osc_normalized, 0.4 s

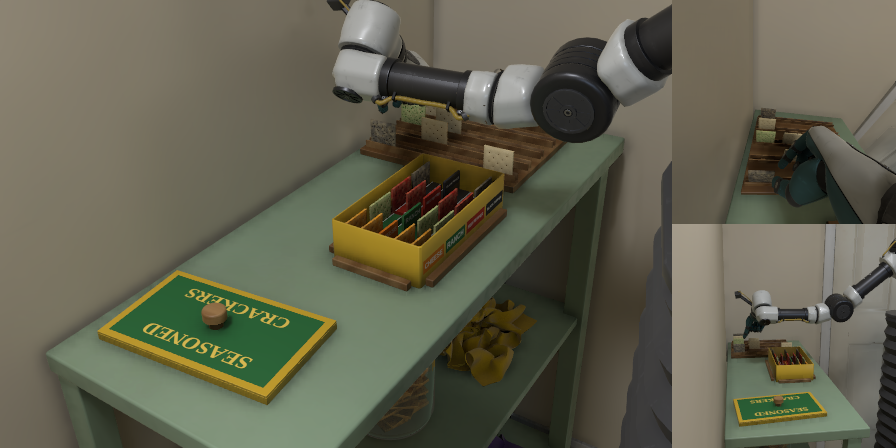R 548 -526 109, 34 -29 -90, -59 -81 4, 4, tips 15 33 124, 16 61 126, 6 44 74, -10 40 66, -22 39 59. Base. Camera 210 639 589, 31 -81 -50, -94 -33 -5

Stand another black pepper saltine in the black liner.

[-0.010, -0.010, -0.001, 0.000, 0.002, 0.000, 0.90, 0.000, 0.000, 0.000, 0.000, 0.000, 0.000, 0.000, 0.000, 0.000, 0.000, 0.000, 0.000, 0.000, 0.000, 0.000, -0.213, -0.329, 0.122]
